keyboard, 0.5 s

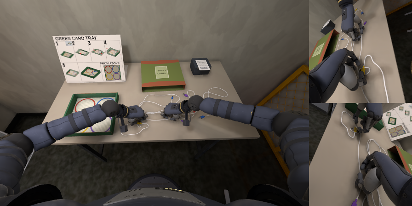R 87 669 363, 0 100 0, -94 0 35, 2, tips 18 34 106, 18 60 107, 6 43 74, -10 40 67, -21 39 60. L -87 644 329, 0 100 0, -88 0 -47, 9, tips 17 -30 105, 18 -64 107, 6 -43 73, -10 -40 65, -22 -39 58. Base. Head 0 54. Camera 1464, 0 81 58, 100 0 0

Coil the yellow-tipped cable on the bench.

L> d2 e38 z2 thumb 0 2 1 index -1 -3 2 middle 0 0 2 ring 0 0 3 little 0 0 3
